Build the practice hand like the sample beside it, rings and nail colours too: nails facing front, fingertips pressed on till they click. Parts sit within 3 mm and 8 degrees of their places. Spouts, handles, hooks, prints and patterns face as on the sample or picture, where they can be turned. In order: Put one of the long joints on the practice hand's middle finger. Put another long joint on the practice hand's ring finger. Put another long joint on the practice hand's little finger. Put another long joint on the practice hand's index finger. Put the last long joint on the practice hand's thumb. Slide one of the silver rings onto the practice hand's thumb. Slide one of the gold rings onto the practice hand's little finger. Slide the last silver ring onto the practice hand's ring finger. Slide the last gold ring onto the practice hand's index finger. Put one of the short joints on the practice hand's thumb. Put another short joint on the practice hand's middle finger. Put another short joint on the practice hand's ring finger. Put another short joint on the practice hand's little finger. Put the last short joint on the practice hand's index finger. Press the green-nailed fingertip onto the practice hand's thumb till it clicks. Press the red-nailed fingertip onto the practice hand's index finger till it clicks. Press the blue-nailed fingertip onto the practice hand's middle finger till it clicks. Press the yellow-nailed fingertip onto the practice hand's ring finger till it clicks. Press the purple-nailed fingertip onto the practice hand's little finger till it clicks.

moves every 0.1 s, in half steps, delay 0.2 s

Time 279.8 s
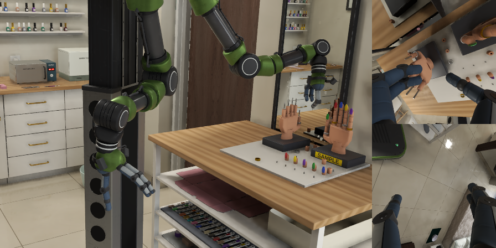C515 R469630540546587480580450466126t500425646i512574647m488574647e485562625 L644602720496596529503529404041t500530629i512472630m488472630e563559697

L413568396494506499500
L402574410492506499500
L393576423490506499500
L387578433488506499500
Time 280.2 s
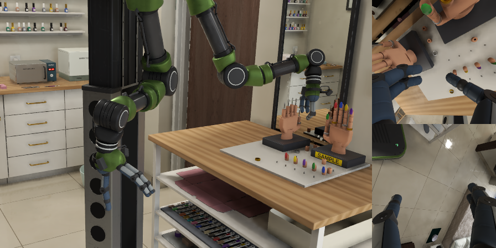C515 R469630540546587480579450466126t500425646i512574647m488574647e485562625 L632612703498596527500527404041t500530629i512472630m488472630e549567689

L382578444486506499500
L377578454484506500500
L373578463482506500500
L371578473482506500500
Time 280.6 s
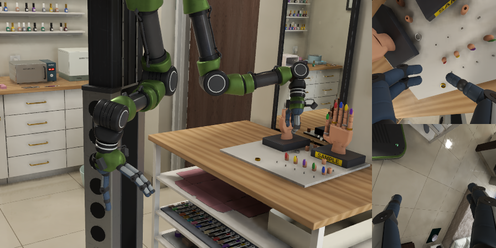C515 R469630540546587480579450466126t500425646i512574647m488574647e485562625 L612626692499598519497519402041t500530629i512472630m488472630e530573685

L373578479478508500500
L378578487472510501500
L399568492470512501500
L430552499474510501500
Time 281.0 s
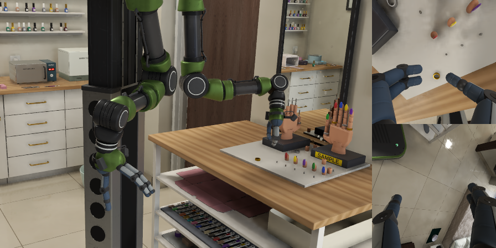C515 R469630540546587480579450466126t500425646i512574647m488574647e485562625 L592638689500600507492507401041t500530629i512472630m488472630e512575682

L460532500480508500500
L482518500
hold
L498502500
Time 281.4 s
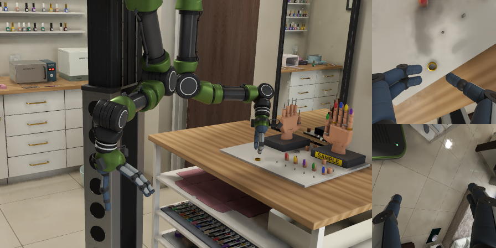C515 R469630540546587480579450466126t500425646i512574647m488574647e485562625 L586644688500600496488496401041t500530629i512472630m488472630e507575680

hold
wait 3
L500500502
hold
hold
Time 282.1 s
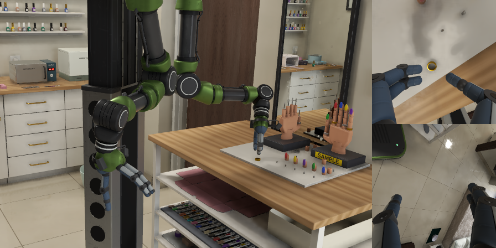C515 R469630540546587480579450466126t500425646i512574647m488574647e485562625 L586644688500600496488496401041t500530629i512472630m488472630e508575680

hold
hold
L498516500t500495500i500505500m500505500
L498534500
L498546500502500500500t500495500i500505500m500505500
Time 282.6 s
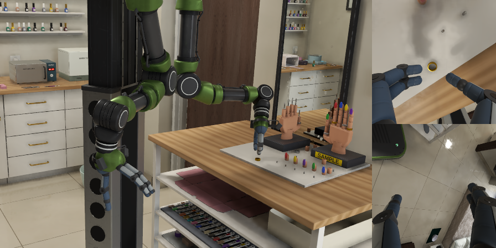C515 R469630540546587480579450466126t500425646i512574647m488574647e485562625 L586644689500600496488496401039t500529629i512473630m488472630e508575680

L498546500t500495500i500505500m500505500
L498536500t500495500i500505500m500505500
L498524498t500495500i500505500m500505500
Lt500495500i500505500m500505500
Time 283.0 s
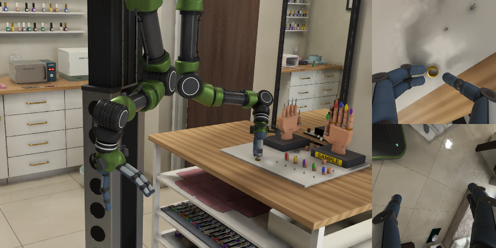C515 R469630540546587480579450466126t500425646i512574647m488574647e485562625 L586652689499600497488497401026t500522629i512479630m488479630e509575681

Lt500495500i500505500m500505500
L498502500t500495500i500505500m500505500
Lt500495500i500505500m500505500
Lt500499500i500500499m500501500
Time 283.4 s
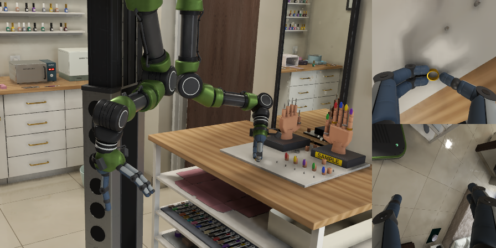C515 R469630540546587480579450466126t500425646i512574647m488574647e485562625 L586653688500600497488497401016t500517629i512484630m488484631e509575681

Lt500499499i500500499m500500499
hold
Lt500498499i500501500m500501499
hold
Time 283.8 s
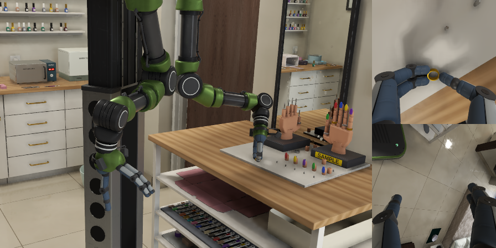C515 R469630540546587480579450466126t500425646i512574647m488574647e485562625 L586653688500600497488497401016t500518629i512485630m488485630e509575681

hold
L498492502
L498482502
L498476500504506500500
L498474500508514499500
L498478498512526497500
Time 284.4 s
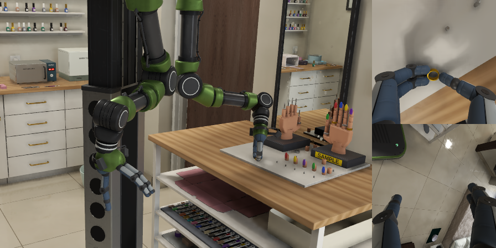C515 R469630540546587480579450466126t500425646i512574647m488574647e485562625 L586651689500600497488497401016t500517629i512485631m488485630e509575681

L496482500516536496500
L496486502519542494500
L496486504519544494500
L497486506519546492500
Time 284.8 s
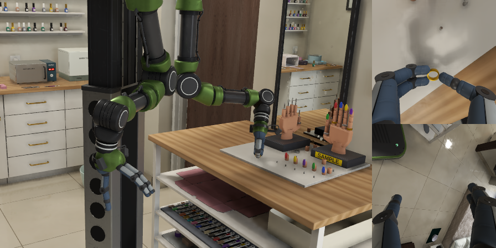C515 R469630540546587480579450466126t500425646i512574647m488574647e485562625 L585648689502600506469507405016t500517629i512485631m488485630e508575681

L497484508517546492500
L495484511517548490500
L495482513515548490500
L495482515515548490500
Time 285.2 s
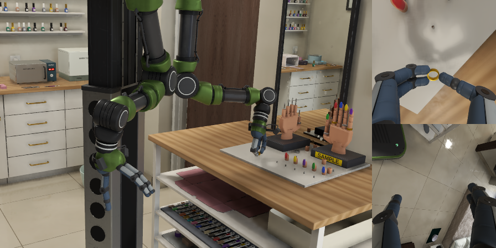C515 R469630540546587480579450466126t500425646i512574647m488574647e485562625 L585646691510599514447517417016t500517629i512485631m488485630e506575681

L496480517513548491500
L496480521511548491500
L496478523509548489500
L497478524509550489500
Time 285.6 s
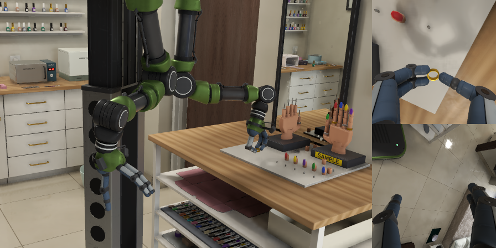C515 R469630540546587480579450466126t500425646i512574647m488574647e485562625 L585643693519597517428526435016t500517629i512485631m488485630e503574680

L497478524507550489500
L497476526507550489500
L499476528505550489500
L499474530505550491500
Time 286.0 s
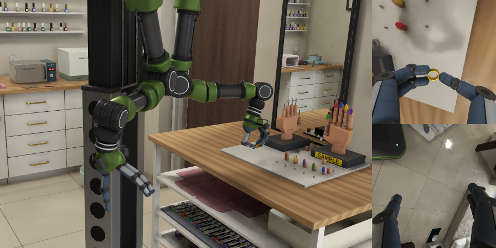C515 R469630540546587480579450466126t500425646i512574647m488574647e485562625 L585640697528595515417532455016t500517629i512485631m488485630e500574679

L501474530503550492500
L503472532503550492500
L504470534501550492500
L506468536501550494500
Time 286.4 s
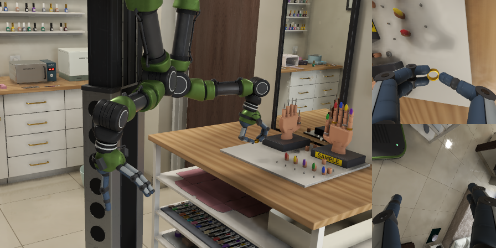C515 R469630540546587480579450466126t500425646i512574647m488574647e485562625 L585636701536593508409537480016t500517629i512485631m488485630e498574678

L506468536501550494500
L510466537502550496500
L510466537502552496500
L512464539500552498500
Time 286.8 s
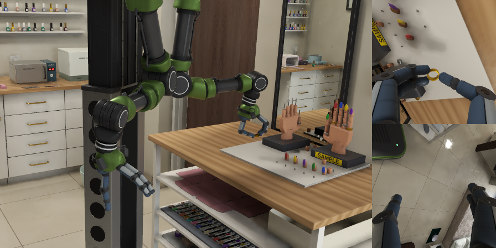C515 R469630540546586480579450466126t500425646i512574647m488574647e485562625 L587631707540592498409540505016t500517629i512485631m488485630e500574677

L514464539500552498500
L516462541500550500500
L516460541500550500500
L520458540502550500500
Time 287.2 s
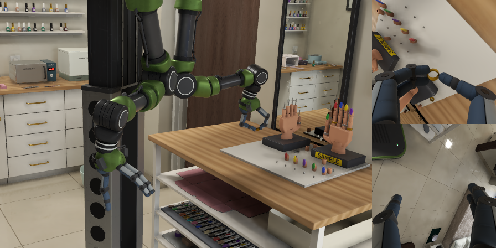C515 R469630540546587480579450466126t500425646i512574647m488574647e485562625 L589625713539591486414541530016t500517629i512485631m488485630e505574678

L522458540502552502500
L526456540502552502500
L528454541502552504500
L530452541504550504500
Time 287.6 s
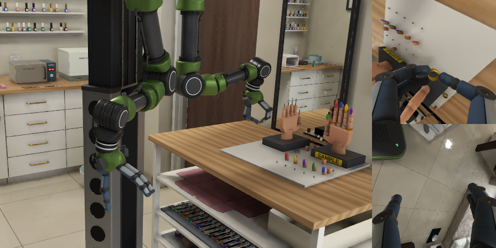C515 R469630540546587480579450466126t500425646i512574647m488574647e485562625 L592619719533591477425541553016t500517629i512485631m488485630e512575682

L534452541505550506500
L538450540507550505500
L544448540509550505500
L548446539511550505500
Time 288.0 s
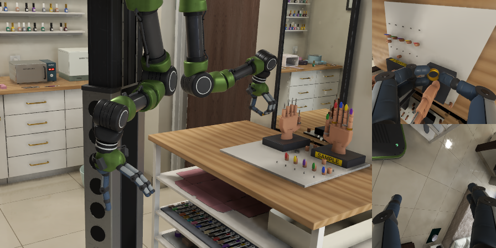C515 R469630540546587480579450466126t500425646i512574647m488574647e485562625 L597612725523593471442538572016t500517629i512485631m488485630e522574687

L554446537511550505500
L562444538513548505500
L570444535517546506500
L576452532519540506500
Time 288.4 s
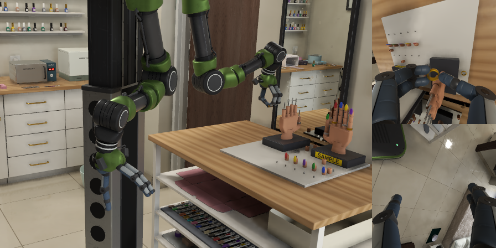C515 R469630540546587480579450466126t500425646i512574647m488574647e485562625 L606604732513595471462532587016t500517629i512485631m488485630e533572693

L577466526521530506500
L560488518519514504500
L539504510514500503500
L517510504
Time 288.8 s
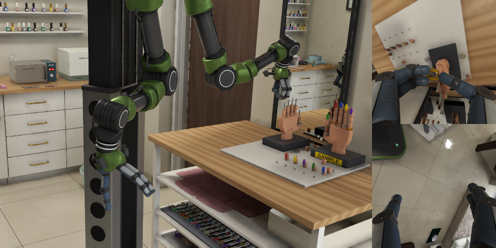C515 R469630540546587480580450466126t500425646i512574647m488574647e485562625 L618598737504598480478520595016t500517629i512485631m488485630e545568697

hold
L500502500502498498500
L498500498
hold
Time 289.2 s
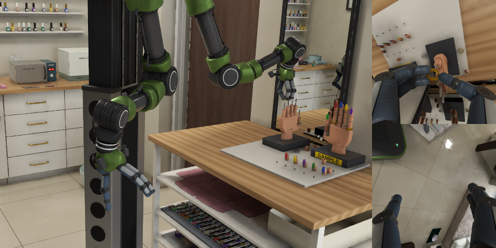C515 R469630540546587480579450466126t500425646i512574647m488574647e485562625 L620599738504598483476518595016t500517629i512485631m488485630e546567697

hold
hold
hold
L496496498
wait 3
L496516500
L494534505500500502500
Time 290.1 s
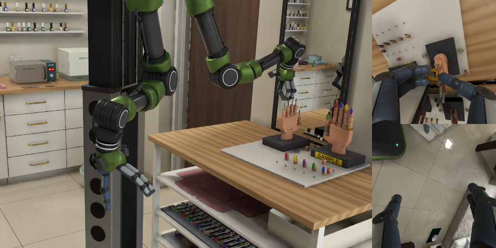C515 R469630540546587480579450466126t500425646i512574647m488574647e485562625 L620599737505598483476518595016t500517629i512485631m488485630e546568697

L494546505
L494546505
L496534502
L496524500
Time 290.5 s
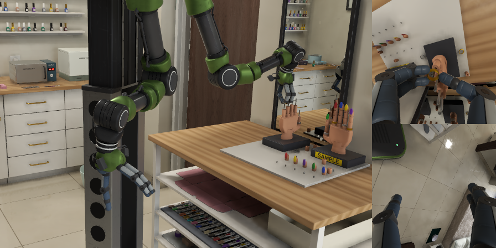C515 R469630540546587480579450466126t500425646i512574647m488574647e485562625 L619605738504598483476518595016t500517629i512485631m488485630e545568697

L498512498
L498506496
L497502494
L499500492
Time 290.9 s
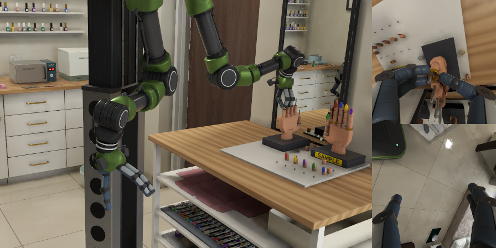C515 R469630540546587480579450466126t500425646i512574647m488574647e485562625 L619609738503598483476518595016t500517629i512485631m488485630e545568696

L499502494
hold
L498504498504500500500
L496506498510500501500
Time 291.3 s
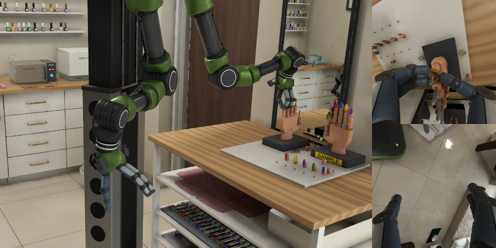C515 R469630540546587480579450466126t500425646i512574647m488574647e485562625 L620609738503598483476518595015t500517629i512485631m488485630e544568696

L496514498514500503500
L496520498519500504500
L496528498519500504500
L498532498519500504500
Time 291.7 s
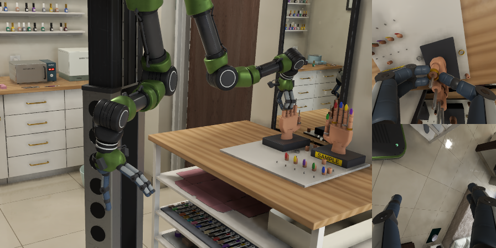C515 R469630540546587480579450466126t500425646i512574647m488574647e485562625 L620611738502599489476512596015t500517629i512485631m488485630e544569695

L498530498
L498524498508500501500
hold
L496506498
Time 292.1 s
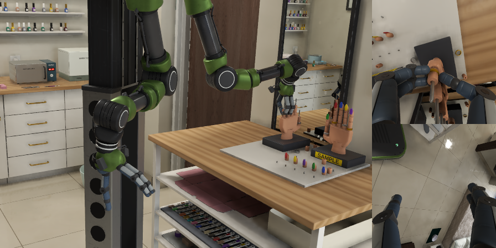C515 R469630540546587480579450466126t500425646i512574647m488574647e485562625 L620617738500600497476503597015t500517629i512485631m488485630e543569693

L496502500
hold
hold
hold
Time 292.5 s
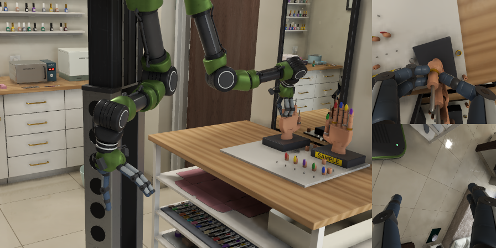C515 R469630540546587480579450466126t500425646i512574647m488574647e485562625 L619618738500600497476503597015t500517629i512485631m488485630e543569693

Lt500499500i500501499
Lt500499500m500501500
Lt500501500i500499500m500499500
Lt500502500i500498500m500498500
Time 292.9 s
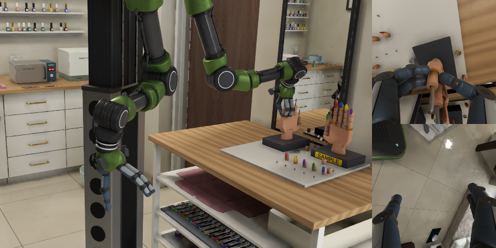C515 R469630540546587480579450466126t500425646i512574647m488574647e485562625 L619618738500600497476503597016t500517629i512484630m488485630e543569693

L498498498t500504500i500496500m500496500
Lt500505500i500495500m500495500
Lt500510500i500489500m500489500
hold
